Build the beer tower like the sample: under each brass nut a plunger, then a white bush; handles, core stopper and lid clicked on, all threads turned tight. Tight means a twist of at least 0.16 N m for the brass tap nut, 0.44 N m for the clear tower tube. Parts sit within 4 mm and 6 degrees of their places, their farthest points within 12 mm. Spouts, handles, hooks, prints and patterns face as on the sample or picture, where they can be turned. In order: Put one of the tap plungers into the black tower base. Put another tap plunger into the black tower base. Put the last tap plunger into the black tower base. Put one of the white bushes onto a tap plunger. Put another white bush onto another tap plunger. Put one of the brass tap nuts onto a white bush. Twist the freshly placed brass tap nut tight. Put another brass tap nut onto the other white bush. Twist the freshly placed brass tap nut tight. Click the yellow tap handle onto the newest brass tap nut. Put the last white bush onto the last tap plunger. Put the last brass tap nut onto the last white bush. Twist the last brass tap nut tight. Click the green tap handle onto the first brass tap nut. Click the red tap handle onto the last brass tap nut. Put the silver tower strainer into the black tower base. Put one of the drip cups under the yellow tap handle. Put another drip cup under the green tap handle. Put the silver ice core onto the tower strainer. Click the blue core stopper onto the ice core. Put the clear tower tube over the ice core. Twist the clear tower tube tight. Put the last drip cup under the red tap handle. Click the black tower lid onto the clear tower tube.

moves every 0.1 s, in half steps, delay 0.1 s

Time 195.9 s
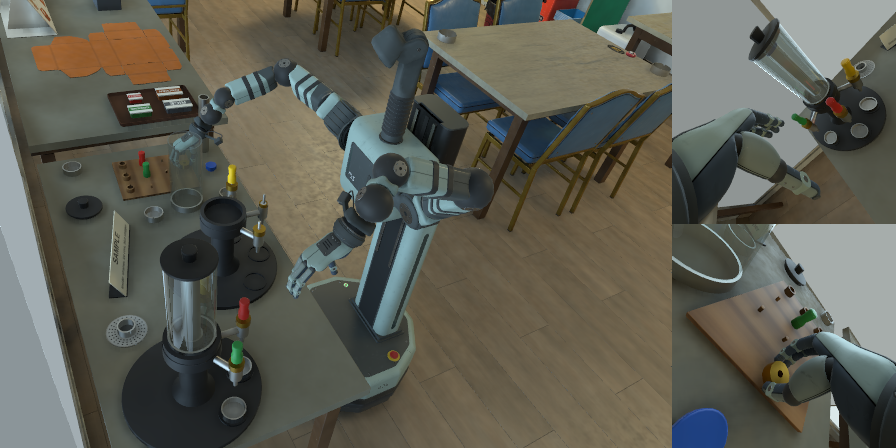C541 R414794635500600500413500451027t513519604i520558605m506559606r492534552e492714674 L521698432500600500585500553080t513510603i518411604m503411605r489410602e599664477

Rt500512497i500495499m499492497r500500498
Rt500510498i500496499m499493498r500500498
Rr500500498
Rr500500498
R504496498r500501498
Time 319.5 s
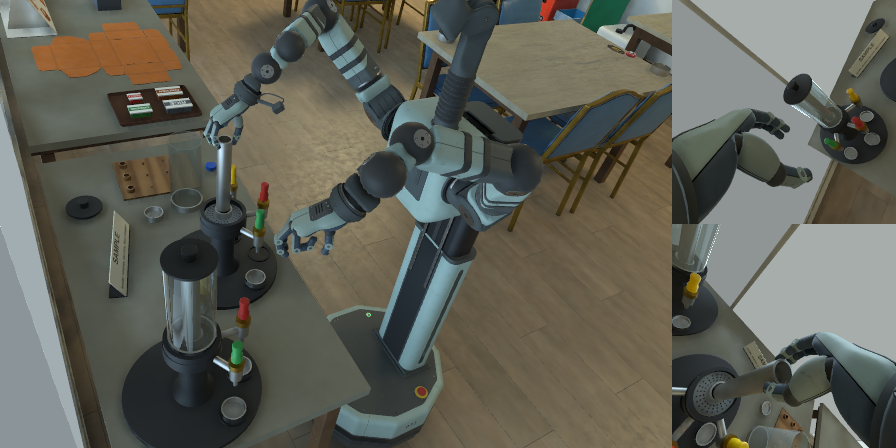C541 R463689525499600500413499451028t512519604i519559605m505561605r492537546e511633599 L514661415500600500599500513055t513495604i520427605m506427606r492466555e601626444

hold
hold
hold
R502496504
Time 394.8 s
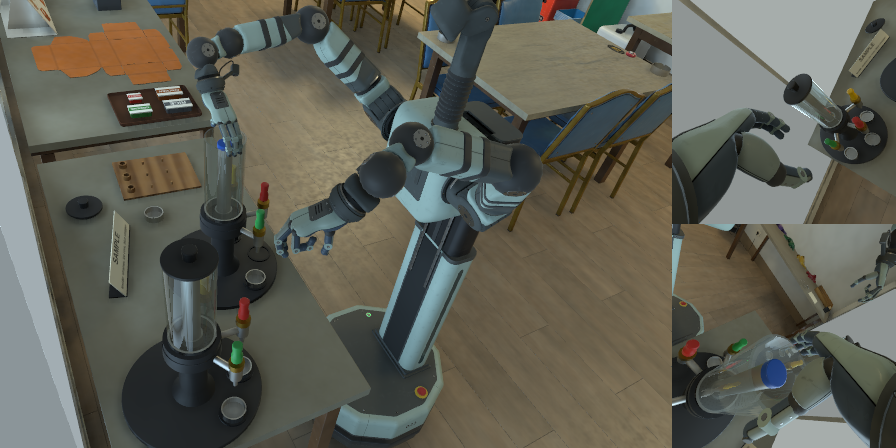C541 R462688527499600500573500432081t512477596i518602596m504603597r490603594e504639584 L514661415500600500599500513055t513495604i520427605m506427606r492466555e601626444

R504502502502468500500t500508505i500493505m500492505r500491505
Rt500510506i500490507m500489506r500489507
Rt500509505i500494505m500489506r500490505
Rt500504502i500499500m499500500r500496502
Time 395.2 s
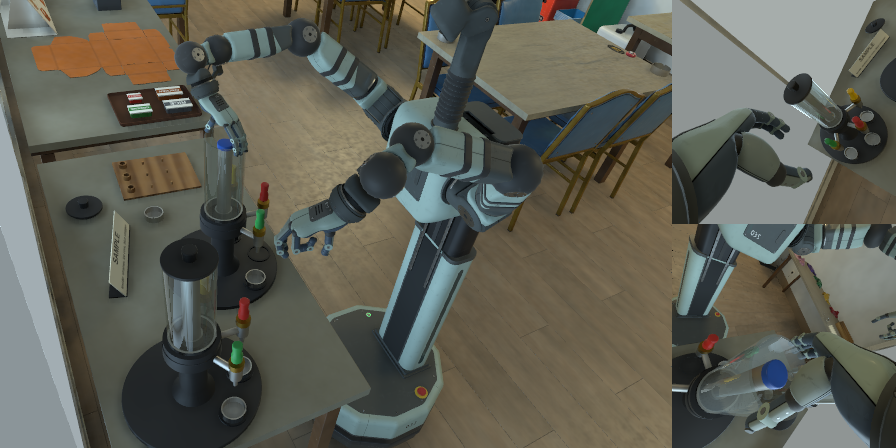C541 R463688527499600500582501443081t511483601i517599600m503595603r490592601e502641581 L514661415500600500599500513055t513495604i520427605m506427606r492466555e601626444

R500502504500504500500t502501499i500493502m500500499r500498501
R500504504500538500500i500492503m500501498r500501500
R502502502500582500500t502506502i500484507m501491503
R504502502500608500500t500509503r500499500
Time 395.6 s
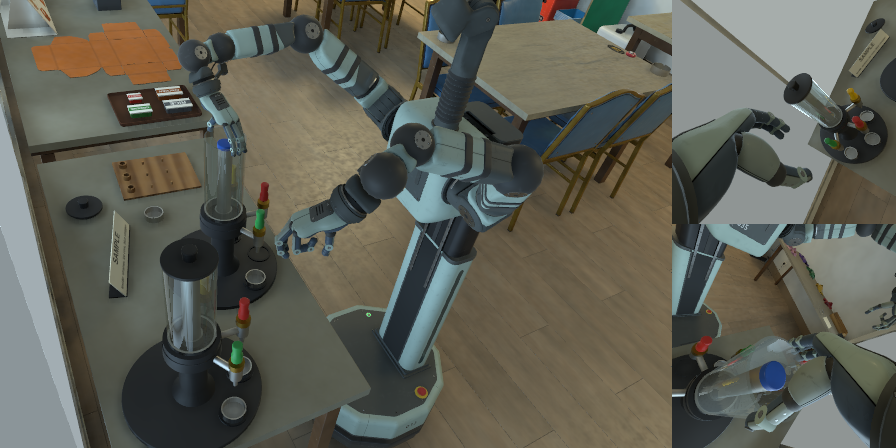C541 R463688526500600500564500423081t513484600i518596601m503594603r490592601e505637586 L514661414500600500599500513055t513495604i520427605m506427606r492466555e601626444

R502504504500614500500i499488505m500492503e550452570
R500504504502616500500t501511504i499491504
R502504502502616500500t502512504i499490504r500497501
R502506502502616500500t503513504i498489504r500497501
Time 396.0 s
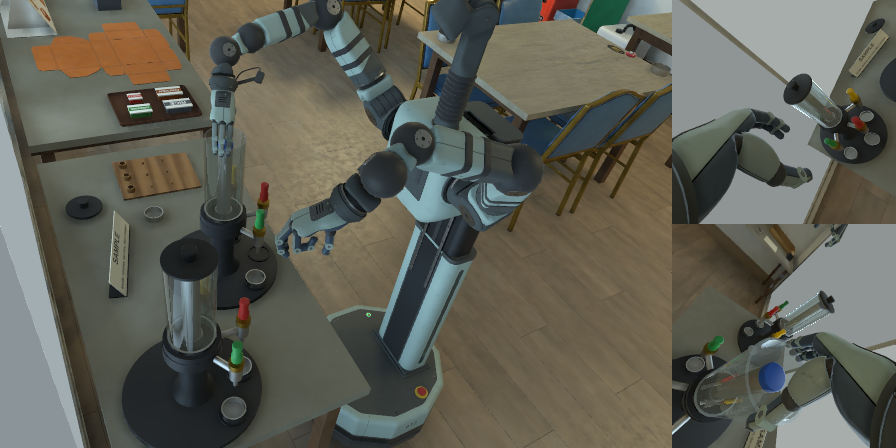C541 R463688525500600500489500401081t512484600i518595602m503591604r490590602e516628599 L514661415500600500599500513055t513495604i520427605m506427606r492466555e601626444

R502506502502616500500t502515504m500493501r500497501e542468498
R502506500502614500500
R502506500500614500500t501516504i499487505m501492501
R502508500500614500500
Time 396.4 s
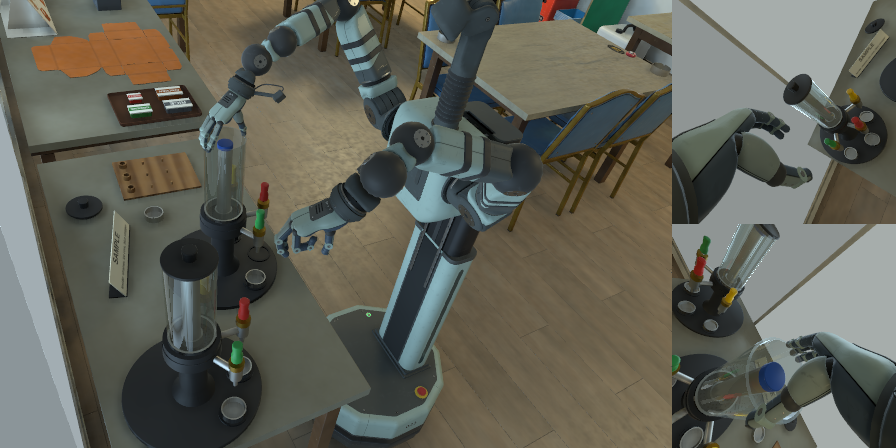C541 R463688525500600500421500439081t513485601i518595602m503592604r489589602e525620594 L514661415500600500599500513055t513495604i520427605m506427606r492466555e601626444

R500508500502616500500t501518504i499485505m501491501r501497501
R500508498502614500500t501519504
R500508498500612500500t502521504i498485505
R500508500500580502500t504521504i498484505m500489502r500496501
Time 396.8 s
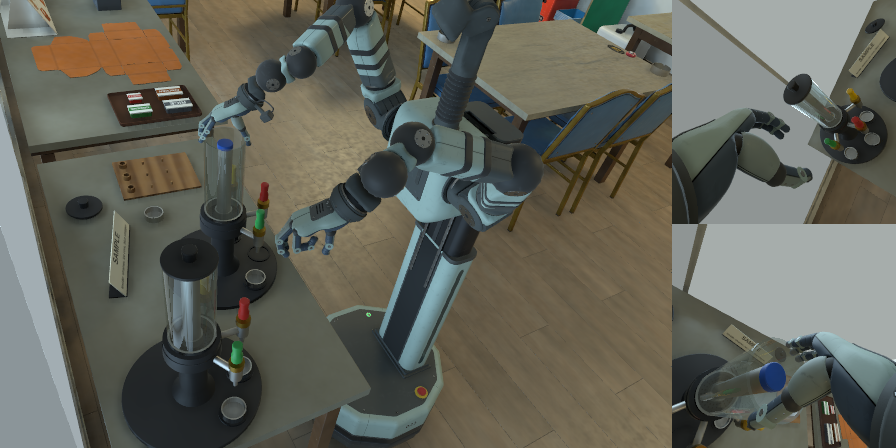C541 R462688525500600500401500515081t506486601i520595602m504593604r490590602e530617570 L514661415500600500599500513055t513495604i520427605m506427606r492466555e600626444

R502508502500538502500t512522505i496483505r499496501
R501506506500514500500t523522505m497486502r498493502
Rt528523506i494483505m496485502
Rt523521506i495485505m497487502r498494502
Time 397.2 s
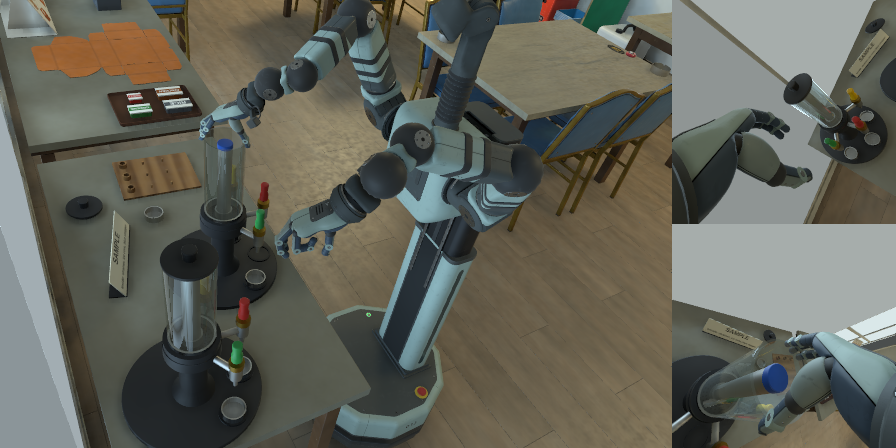C541 R462688524499600500403499526081t501487600i521594602m506594604r490592601e531618566 L514661415500600500599500513055t513495604i520427605m506427606r492466555e601626444

Rt508508503i497494502m498495501r500498501
Rt496500499i500499500m500501500r501501500
R502508504i500499500r501501499
Rt499499499i499499500m500501499r501501499
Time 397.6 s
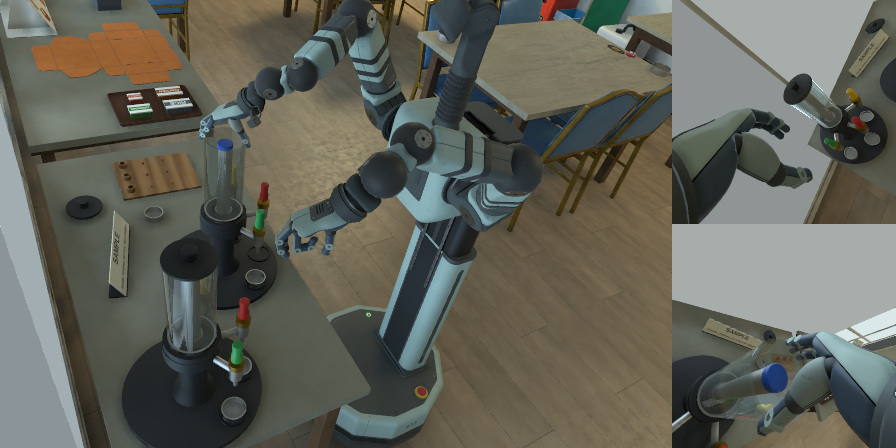C541 R462688524499600500404499527081t497485599i522596601m506595604r490593601e531618565 L514661414500600500599500513055t513495604i520427605m506427606r492466555e601626444

Rt501499500i499500500m500501499r500501499
Rt502498499i498502499m500502498r500503498
Rt505494498i498506495m499505496r500507496
Rt510490495i496511490m498507494r499509494
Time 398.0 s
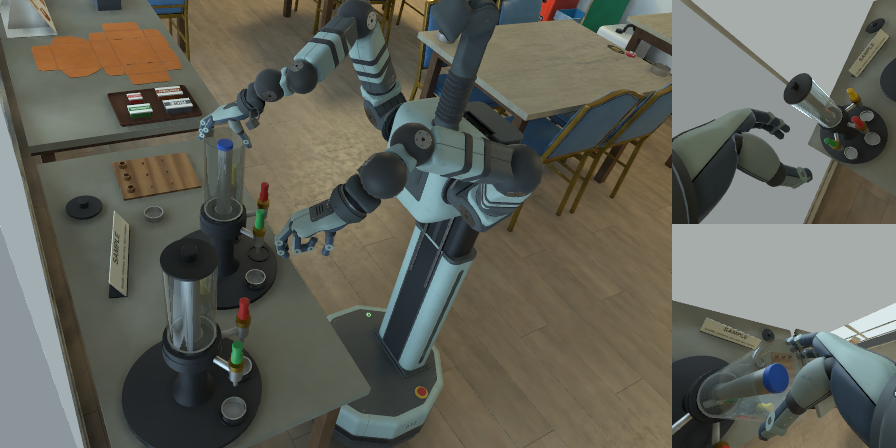C541 R462688524499600500404499529081t498483598i522599600m506597602r491596599e531618565 L514661414500600500599500513055t513495604i520427605m506427606r492466555e601626444

Rt509493497i495510490
Rt507497499i496503494m498503498
Rt507500501i499498501
Rt509500500i501496504m499500500
